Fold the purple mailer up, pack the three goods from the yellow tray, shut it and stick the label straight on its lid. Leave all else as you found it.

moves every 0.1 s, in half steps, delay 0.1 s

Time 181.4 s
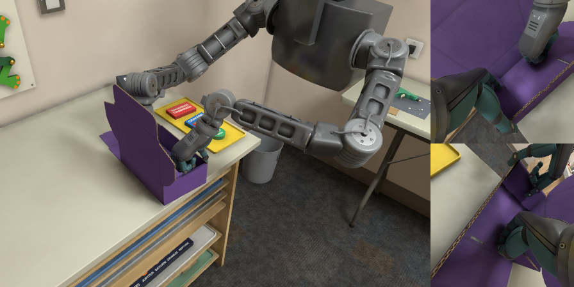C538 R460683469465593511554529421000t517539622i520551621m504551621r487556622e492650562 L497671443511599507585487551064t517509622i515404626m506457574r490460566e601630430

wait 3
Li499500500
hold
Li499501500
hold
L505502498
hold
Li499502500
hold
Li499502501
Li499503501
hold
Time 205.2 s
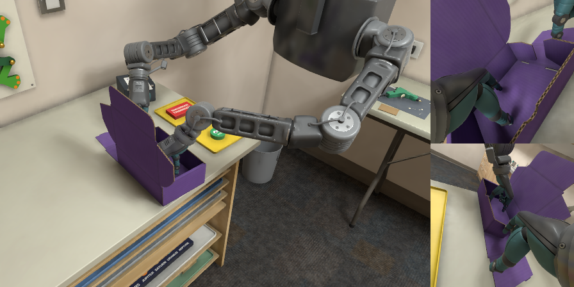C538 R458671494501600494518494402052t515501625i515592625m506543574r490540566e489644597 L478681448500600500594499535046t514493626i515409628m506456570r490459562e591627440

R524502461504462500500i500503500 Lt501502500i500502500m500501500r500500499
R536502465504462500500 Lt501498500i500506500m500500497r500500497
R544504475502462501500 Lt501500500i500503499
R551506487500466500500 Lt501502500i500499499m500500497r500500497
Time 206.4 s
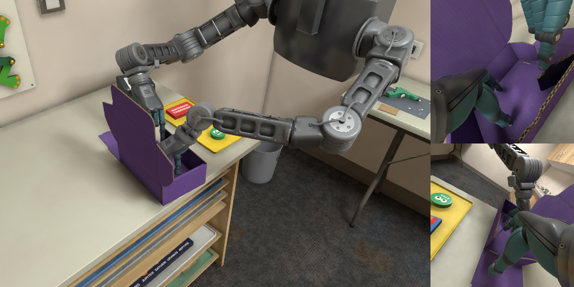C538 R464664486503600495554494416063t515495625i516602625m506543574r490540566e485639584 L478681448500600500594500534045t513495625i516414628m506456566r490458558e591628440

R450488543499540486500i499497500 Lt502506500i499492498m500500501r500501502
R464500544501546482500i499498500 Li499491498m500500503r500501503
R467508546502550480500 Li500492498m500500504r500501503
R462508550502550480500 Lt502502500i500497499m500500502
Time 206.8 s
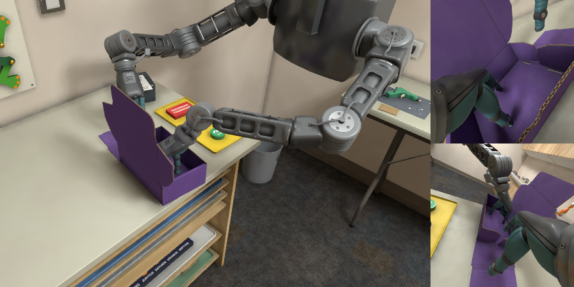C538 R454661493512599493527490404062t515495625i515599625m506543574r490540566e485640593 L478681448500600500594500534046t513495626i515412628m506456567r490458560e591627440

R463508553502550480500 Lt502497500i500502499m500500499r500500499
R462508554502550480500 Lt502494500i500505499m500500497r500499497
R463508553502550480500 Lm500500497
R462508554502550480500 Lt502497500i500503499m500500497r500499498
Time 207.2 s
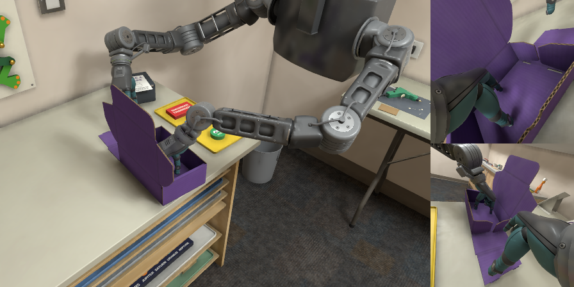C538 R446662503522597488489490401062t515495625i515599625m506543574r490540566e487641604 L478681448499600500594500534046t513494626i515411628m506456566r490458559e591628440

R462508554502548480500 Lt502501501i500501500r500499498
R463508553502550480500 Lt502503500i500498500m500499498
R471508543503552479500 Lt502505500i500496500m500499500r500500501
R478520536502546480500 Lt502506499i500494499m500500502r500501502
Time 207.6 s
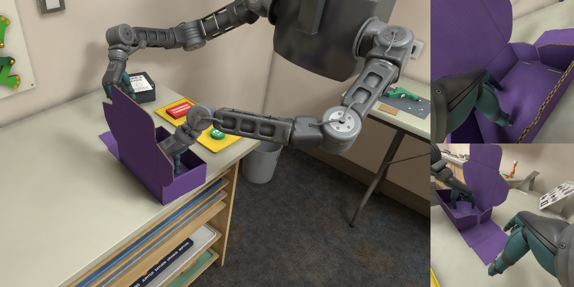C538 R438663513530593480454495411062t515495625i515599625m506543574r490540566e490640613 L478681448500600500594500534046t513495626i515411627m506455564r490457556e591628440

R481552530501528489500 Lt502507499m500501504r500501503
R485572526 Lt501507499i500496499m500501504r500501503
R497554514 Lt501507499i500496499m500501504r500501503
R502520505 Li500496499m500500503r500501503
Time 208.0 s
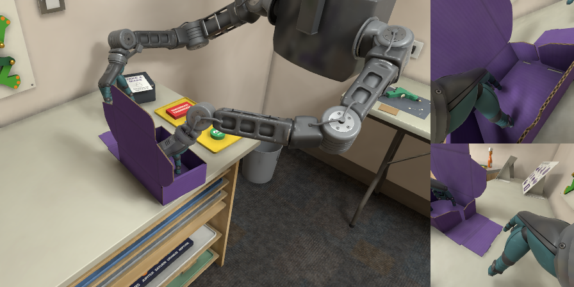C538 R434673519532591475440500420062t515495625i515599625m506543574r490540566e493643615 L478681448500600500594500534052t514498625i515407626m506456568r490459560e591628440

Lm500500503r500501503
hold
Lm500500502
Lt501502500r500500501
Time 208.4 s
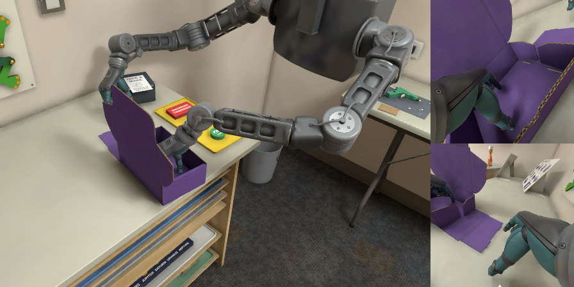C538 R434674519532591475440500420062t515495625i515599625m506543574r490540566e493643615 L478682448500600500594500534055t514501625i515406626m506456572r490460564e591628440

hold
Lm500500501r500500501
R502502501 Lt501503500
Li501496500
R502502501
hold
Lt501502500
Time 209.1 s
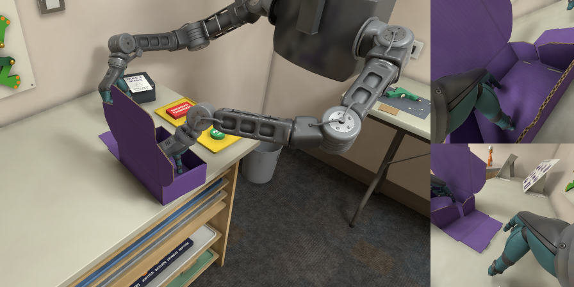C538 R433674518532592475440500420062t515495625i515599625m506543574r490540566e493643615 L478682448500600500594500535057t514502625i515403626m506456573r490460565e591628440

Lt501500500i500501500
R505504503499500497500 L511492501t501499500i500502500m500500499r500500499
R505506503 L511446501t501498500i500504500m500500497r500499498
R505510503498500496500 L507402499t500504499i500499499m499500500r501500500e502458476
R501508498498502496500 L503382495i500496499m500500503r500500503
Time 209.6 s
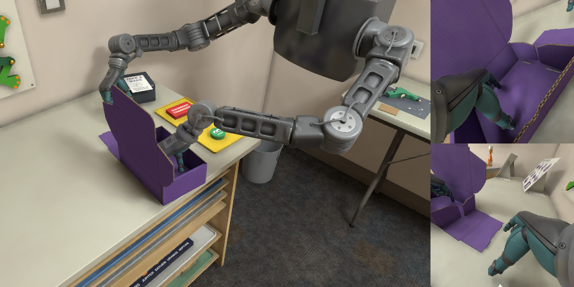C538 R434675519533591475440500420062t515495625i515599625m506543574r490540566e493643615 L480675449501600500594499535054t515500625i515406626m506456571r490459563e592624437

R500508500496502495500 L515408478500490500500
R503508502 L535446462500474500500
R505508503498500496500 L539482464501474498500
L520494481500486500500
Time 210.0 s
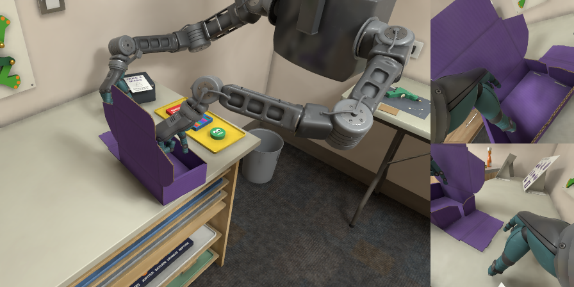C538 R435676519535590473439500421062t515495625i515599625m506543574r490540566e494644615 L484659444500600500589500545061t515505624i515401625m506456574r490459566e595619433

hold
L497500501
hold
hold
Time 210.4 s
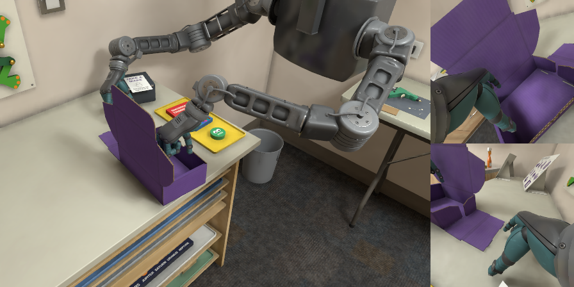C538 R435676519536589472439500421062t515495625i515599625m506543574r490540566e494644615 L485659442500600500588500548061t515505624i515401625m506456575r490459566e596619433

R501504498498500499500 L523496476500486500500
R500506496498500496500 L543496456500472500500
R504510498498500496500 L553506447501466498500
R504510498498500496500 L543520457501472498500
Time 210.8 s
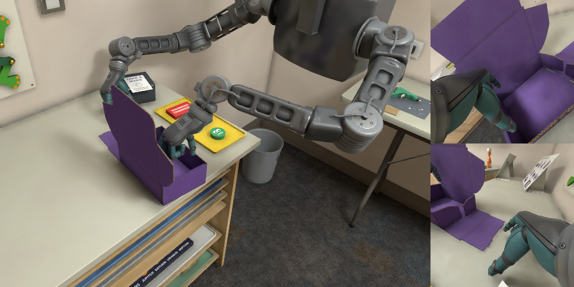C538 R435677518538588471439500421062t515495625i515599625m506543574r490540566e494645614 L491658437500600500581500558061t515505624i515401625m506456575r490459566e601620430

R502508501498502496500 L523528476500484500500
R501508503498502496500 L507528492
R503508502498500496500 L500524500
R502508501496500495500 L500518500
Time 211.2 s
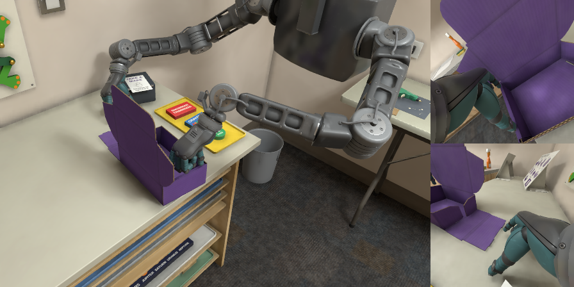C538 R436679518539587469439500421062t515495625i515599625m506543574r490540566e495646615 L495663432500600501575499566061t515505624i515401625m506456575r490459566e603622430

R503508499 L504512498
R503508502498502496500 L508512493
R503508502498500496500 L510512490i500499500
R504508500496500495500 L514512487
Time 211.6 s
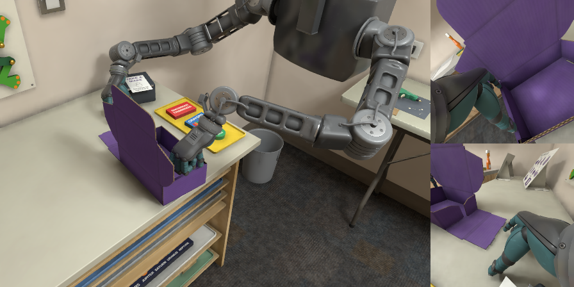C538 R436680519542585467438500421062t515495625i515599625m506543574r490540566e496647614 L496664431499600500575500566062t516506624i515402625m506456575r490459566e604622429

R504508500 L514512487t499498500
R505510498498502496500 L514512487
R514508487498502496500 Lt499498501e505494496
R524504474496500495500 Li500499500
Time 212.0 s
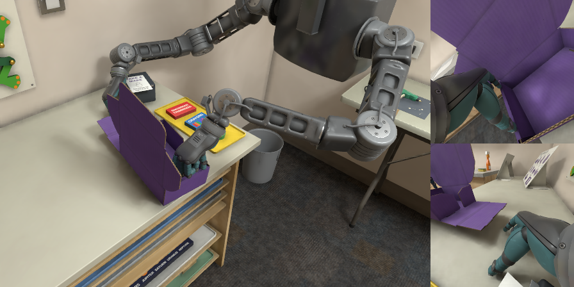C538 R437682518543583466438500422062t515495625i515599625m506543574r490540566e497648614 L498664429499600500575500566062t515506624i515402625m506456575r490459566e606623428

R530502467 Lt500498501
R529502468498500496500 Li500498500
R521502480
hold
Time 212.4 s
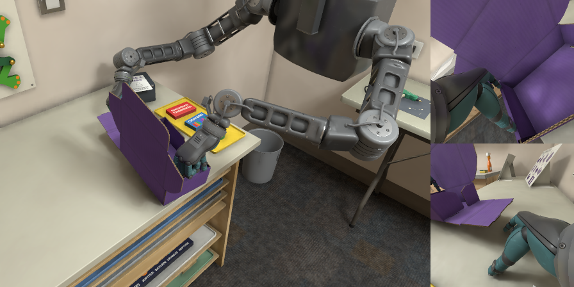C538 R443682512546581464438500422062t515495625i515599625m506543574r490540566e498650612 L498664429500600500575500566062t515505625i515401625m506456575r490459566e607622428

L502510501
Lt501498500
R500498500
hold
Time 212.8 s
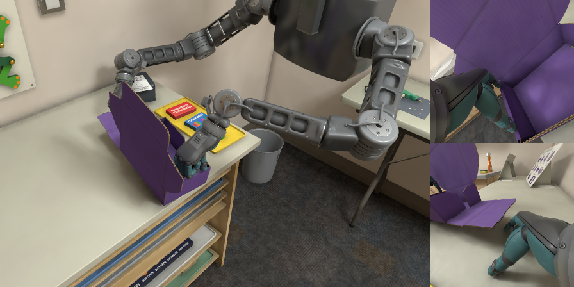C538 R444682511546581463438500422062t515495625i515599625m506543574r490540566e498650612 L498664429500600500575500566062t515506624i515401625m506456575r490459566e607621428

R500500500 L502510501t501497500i501500500
L496506507
L490496513
L484468521t501497501
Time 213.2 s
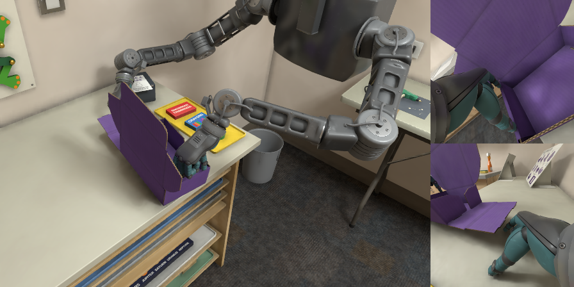C538 R444682511546581463438500422062t515495625i515599625m506543574r490540566e498650612 L497664430500600500575500566061t515504624i516400625m506456575r490459566e605621428

L479444525501506498500t500499501i500501500
L467454539500518500500t500501500
L454486552500528500500t499502500
L445508568500534500500
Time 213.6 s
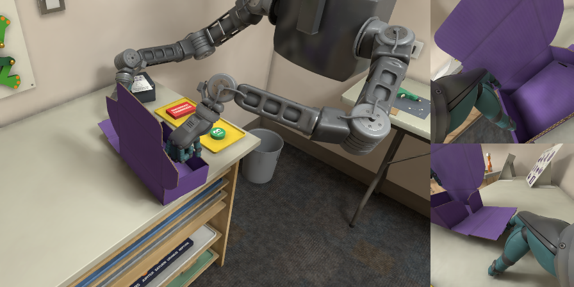C538 R444682511546581463438500422062t515495625i515599625m506543574r490540566e498650612 L491656438501600501582499557060t515504625i516401625m506456575r490459566e599619431

L442512570500536500500
L441518568500534500500i499500500e453498531
L449528558500530500500
L467556539500518500500
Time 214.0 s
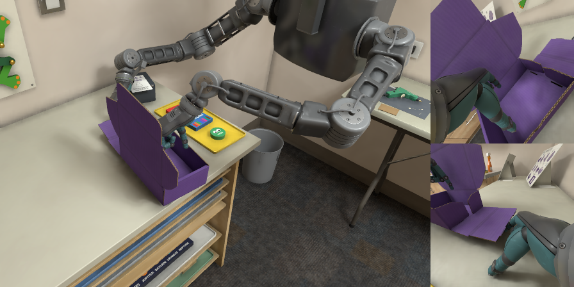C538 R443682511546581463438500422062t515495625i515599625m506543574r490540566e498650612 L479660451501600500593499536061t515505625i515401625m506456575r490459566e589619437

L486584517
L498602503499502502500
L502598501
L500574500e502526513
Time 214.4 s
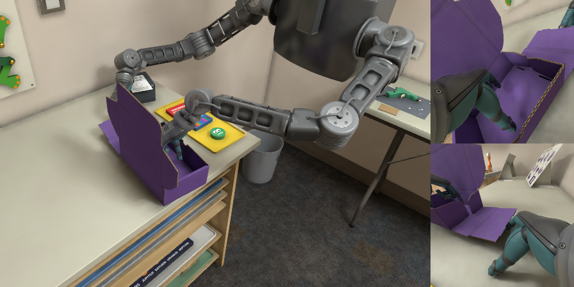C538 R444682511546581463438500422062t515495625i515599625m506543574r490540566e498650612 L477678454501600500594499533061t515505625i515401625m506456575r490459566e589627441

L500548500e501512507
L501522498
L505522498t501498500i501499500
Lt501497500i502498499
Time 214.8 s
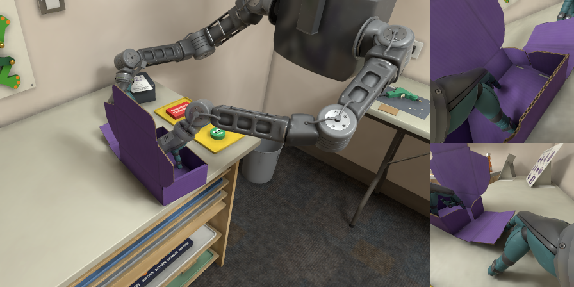C538 R443682511546581463438500422061t515495625i515598625m506543574r490540566e498650612 L476682454499600500594501533063t514508624i514404626m506456575r490459566e589628442

Lt501496500i502497499
Lt501495501
Li502497500
R502496501 Lt501494501i502496500
R512480495502496501500 Lt501493502
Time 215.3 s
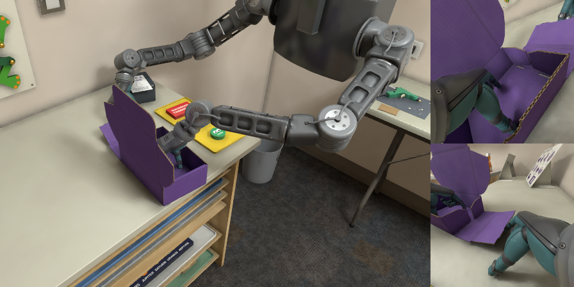C538 R443682511546581463438500422061t515495625i515598625m506543574r490540566e498650612 L477682453499600500594501533063t515508623i515403625m506456575r490459566e589628442

R519460490502492504500
R520450486502484508500 Lt501492502i501498500
R516450484503478511500i501499500
R515454478503470515500t500505501i501494501m500500499 Lt501491502
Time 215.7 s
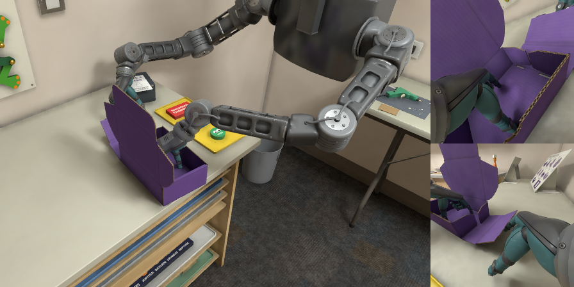C538 R446673509545584469445498416062t515495625i514599625m506543574r490540566e495647611 L476682453500600500594500533064t515507624i516400626m506456575r490459566e589628442

R516458472502464517500t500513502i501487502m500500497r500500497
R515466469500460521500t501524502i502476502 Lt501491502
R514472467499458522500t501525500i502475500m500500497r500500497 Lt501490502
R513480466498458524500t501527497i502474497m500500497r500500497 Li500500499
